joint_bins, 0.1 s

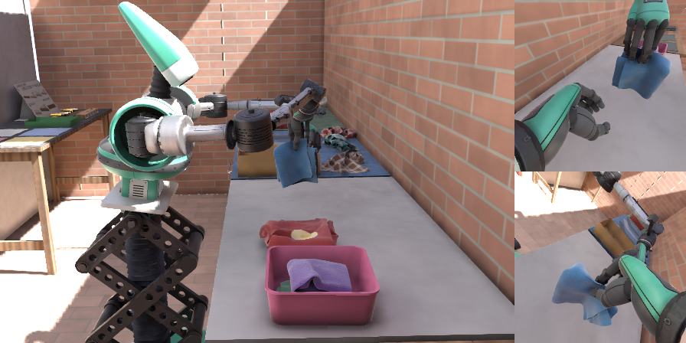R joints 102 18 -80 79 118 -73 -46, 472 91 235, 0 4 -100, -28 96 4, 2, tips 19 34 125, 22 52 126, 8 51 126, -13 47 122, -27 49 109. L joints 85 69 -75 84 133 -71 -26, 508 264 175, -35 -44 -83, -73 68 -6, 30, tips 15 -24 125, 21 -69 125, 4 -69 125, -12 -70 122, -28 -72 109. Torso joints 223. Base. Camera 348 -1544 600, 0 96 -27, 100 0 -2

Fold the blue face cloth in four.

128 129 131 128 131 122 121 0 128 128 128 128 128 128 128 128 128 128 128 128 128 128 128 126 121 129 121 135 124 132 80 128 128 128 128 128 128 128 128 128 128 128 128 128 128 128 128 128 128 128
